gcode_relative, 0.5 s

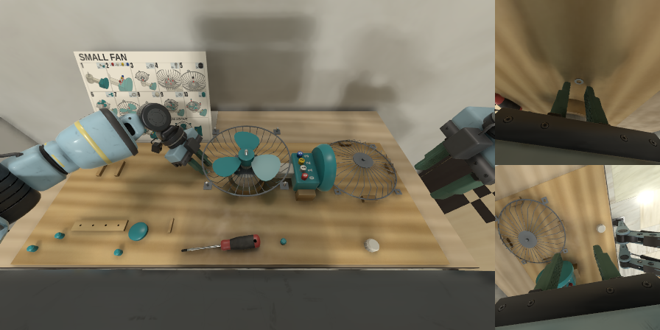R 374 -349 228, 1 1 -100, -100 7 -1, 52. L 531 138 37, -16 -50 -85, 95 -30 0, 25. Base. Head 0 55. Camera 201 0 515, 58 0 -82, 0 -100 0

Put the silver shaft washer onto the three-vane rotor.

T2 G91 G1 X-0.2 Y0.0 Z-11.4
